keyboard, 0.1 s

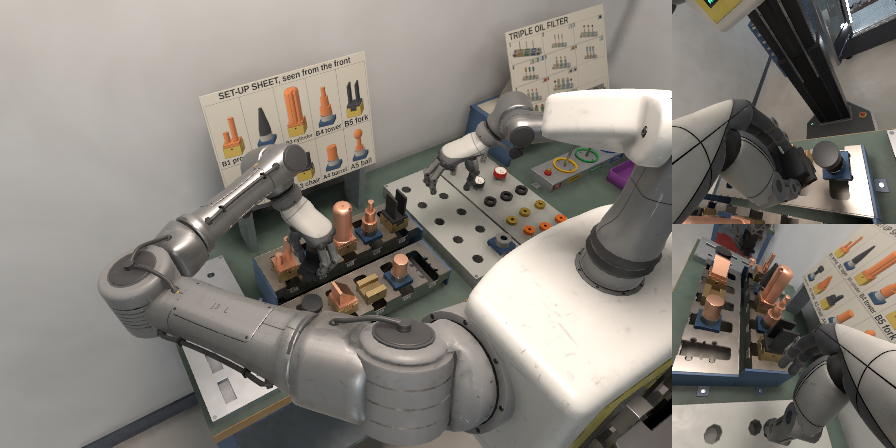R 280 794 907, 0 100 1, -100 0 1, 67, tips 12 9 134, 26 92 136, 7 92 136, -11 43 71. L -53 791 662, -1 100 1, -86 -1 50, 32, tips 15 -26 134, 25 -74 135, 7 -74 135, -12 -47 60. Base. Camera 975, 0 71 70, 100 0 0

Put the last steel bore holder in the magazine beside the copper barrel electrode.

R> d21 f11 s5 q3 L> d23 r1 w5 e6 x15
